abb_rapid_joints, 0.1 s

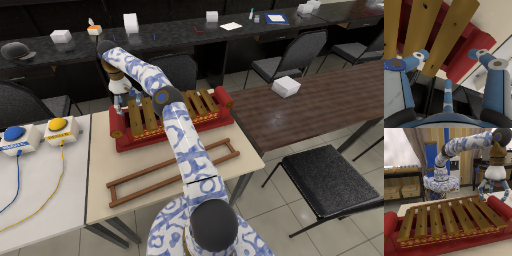R joints -160 -67 -113 38 -58 94 -57, 687 -21 206, 1 1 -100, 31 95 2, 87, tips 0 -50 147, 45 26 147, -45 26 147. Torso joints 492. Base. Camera 3 105 754, 53 -39 -75, -59 -81 0
MoveAbsJ [-159.9,-67.1,-112.5,38.2,-57.9,94.5,-56.7], vmax, fine, tool0;
g_MoveTo 86.9;
Set_thumb [0.0,-50.4,146.5];
Set_index [45.0,26.1,147.0];
Set_middle [-44.8,26.1,147.0];
Set_torso [491.8];
Set_base [0.0,0.0,0.0];

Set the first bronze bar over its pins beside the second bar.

MoveAbsJ [-162.8,-66.8,-110.3,31.5,-60.3,99.3,-59.3], vmax, fine, tool0;
g_MoveTo 90.0;
Set_thumb [0.0,-52.6,146.9];
Set_index [46.3,26.7,147.0];
Set_middle [-46.1,26.8,146.9];
Set_base [0.0,-0.1,0.0];
